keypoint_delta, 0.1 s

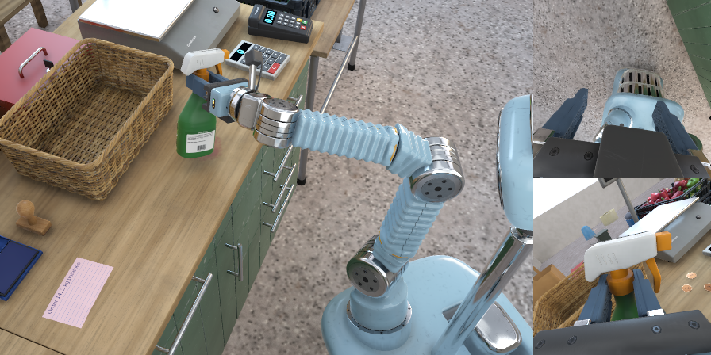R -118 707 842, -66 18 72, 74 30 60, 32. L 120 852 140, 0 100 0, -41 0 91, 94. Camera 1798, 2 77 64, 100 -2 0

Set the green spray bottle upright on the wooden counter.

R500500501524508519477488481 L500500500500500500500500500
